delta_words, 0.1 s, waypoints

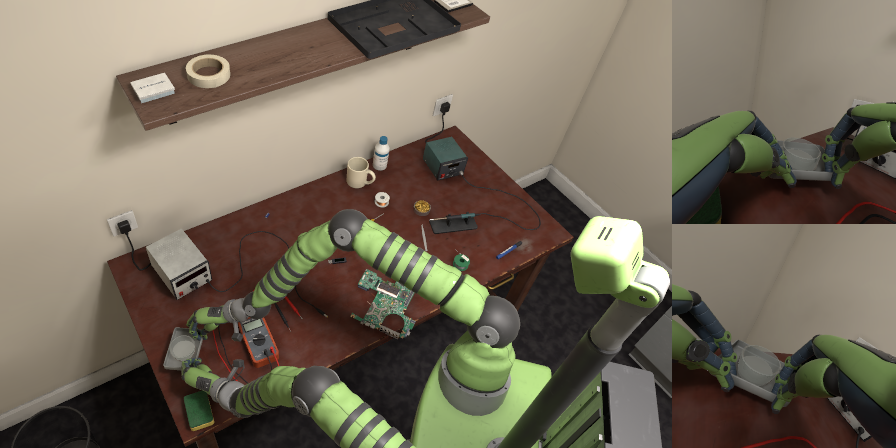R -321 1551 838, -30 95 0, -94 -30 15, 0, tips 15 33 146, 24 47 144, 6 48 144. L -326 1555 755, -28 64 71, 95 30 10, 0, tips 15 -35 146, 16 -49 143, 6 -35 75. Camera 2363, 4 77 64, 100 -5 0

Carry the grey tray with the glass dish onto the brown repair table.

R down 31 away 3 tipaway 0t502519498i497488494m499492495 L down 31 tipaway 0t500482498i501517492m501500497
